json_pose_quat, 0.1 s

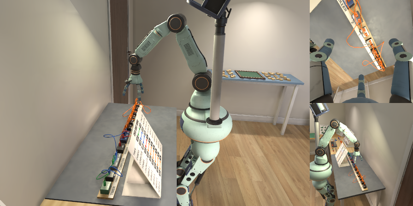R 423 -80 239, 0 0 -100, 51 -86 0, 142, tips 0 -79 147, 69 40 147, -69 40 147. Base. Camera 173 1377 843, 7 -91 -41, -99 -9 4
{"arm": {"position": [0.423, -0.080, 0.239], "rotation": [0.002, -0.965, -0.262, -0.003], "gripper": 0.142, "thumb": [0.000, -0.079, 0.147], "index": [0.069, 0.040, 0.147], "middle": [-0.069, 0.040, 0.147]}, "base": [0.000, 0.000, 0.000]}

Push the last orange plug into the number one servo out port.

{"arm": {"position": [0.385, -0.083, 0.258], "rotation": [0.003, -0.965, -0.262, 0.000], "thumb": [0.000, -0.083, 0.146], "index": [0.071, 0.041, 0.147], "middle": [-0.071, 0.041, 0.147]}}
